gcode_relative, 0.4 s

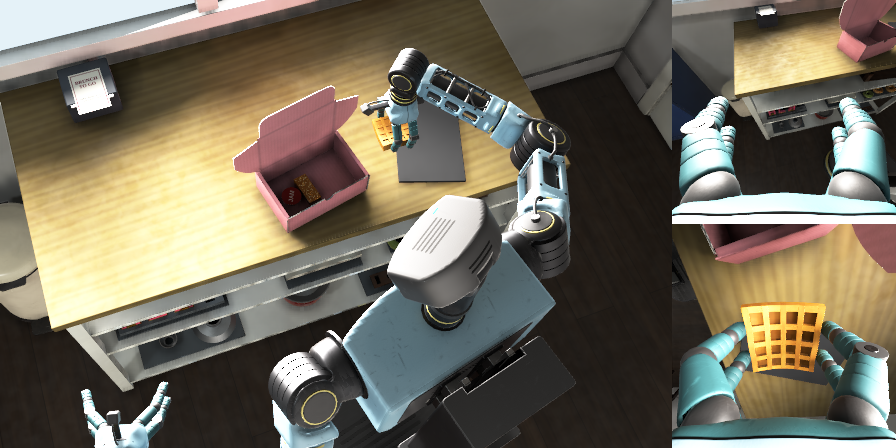R 523 -289 122, 0 0 -100, 97 -25 0, 74, tips 19 -45 131, 19 46 131, -19 45 132, -19 -46 131. L 259 488 230, 78 -36 -52, -44 -90 -4, 112, tips 19 66 131, 19 -66 131, -19 -66 131, -19 66 131. Base. Camera -146 391 1600, 33 -27 -91, -54 -84 5

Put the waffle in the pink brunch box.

T1 G91 G1 X11.4 Y92.6 Z-4.8 A-0.1 B0.2 C8.2 S72.7
T2 G91 G1 X0.2 Y0.3 Z-0.2
